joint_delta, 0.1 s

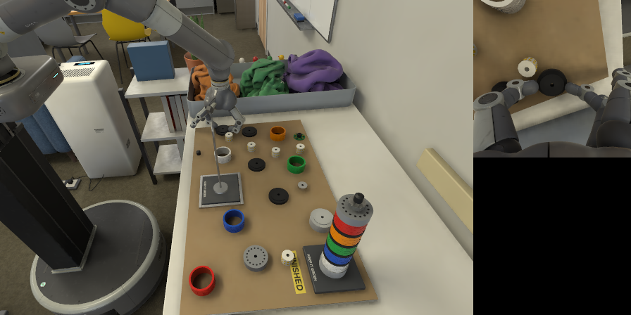R joints 18 67 38 82 -62 57 -130, 674 77 31, -3 2 -100, -87 50 4, 47, tips 0 -37 160, 30 114 166, 0 34 162, -30 107 170. Torso joints 844. Base. Camera 674 -765 626, 4 75 -67, 99 -10 -5

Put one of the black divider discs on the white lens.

R515477501514514505527485t500506498i500492505m500491497r500494503
